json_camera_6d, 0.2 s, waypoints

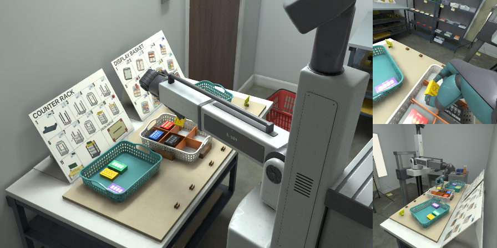R -14 -41 1841, 6 51 86, 92 29 -24, 16, tips 15 19 122, 15 68 123, 7 33 70, -8 28 65, -17 31 57. Base. Camera 1139, 1 -83 -56
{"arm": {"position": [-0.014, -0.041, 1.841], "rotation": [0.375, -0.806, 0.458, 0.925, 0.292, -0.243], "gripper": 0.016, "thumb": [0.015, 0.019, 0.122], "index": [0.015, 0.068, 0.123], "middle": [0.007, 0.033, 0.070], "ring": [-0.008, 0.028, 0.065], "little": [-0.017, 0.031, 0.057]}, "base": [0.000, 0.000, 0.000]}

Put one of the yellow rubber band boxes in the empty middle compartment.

{"arm": {"position": [-0.009, -0.043, 1.848], "rotation": [0.414, -0.808, 0.420, 0.906, 0.318, -0.280], "gripper": 0.001, "thumb": [0.016, 0.038, 0.118], "index": [0.017, 0.053, 0.120], "middle": [0.007, 0.032, 0.071], "ring": [-0.008, 0.028, 0.063], "little": [-0.016, 0.031, 0.057]}, "base": [0.000, 0.000, 0.000]}
